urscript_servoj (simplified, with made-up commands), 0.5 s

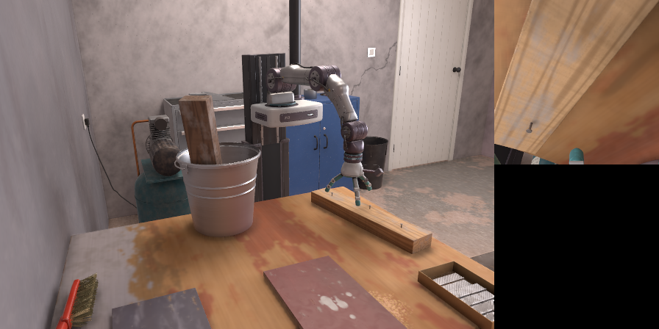R joints -1 79 64 36 87, 518 6 84, 0 0 -100, 6 -100 0, 119, tips 0 -85 113, 74 43 113, -74 43 113. Torso joints 738. Camera 1442 -806 584, -87 40 -30, 43 90 -4
servoj([-0.0121, 1.3827, 1.1190, 0.6364, 1.5192])
rq_move(0)
set_thumb([0.000, -0.085, 0.113])
set_index([0.074, 0.043, 0.113])
set_middle([-0.074, 0.043, 0.113])
set_torso([0.738])

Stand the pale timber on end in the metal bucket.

servoj([-0.0132, 1.5092, 0.9963, 0.6321, 1.5203])
